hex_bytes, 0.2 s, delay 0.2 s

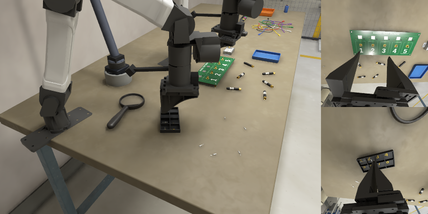R 1 394 554, 1 100 -1, 7 1 100, 2. L 188 330 838, 0 100 5, 61 -4 79, 75. Camera 436, -1 57 82, 100 2 0

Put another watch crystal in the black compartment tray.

8038138178048047EAFFF800800800800800800000
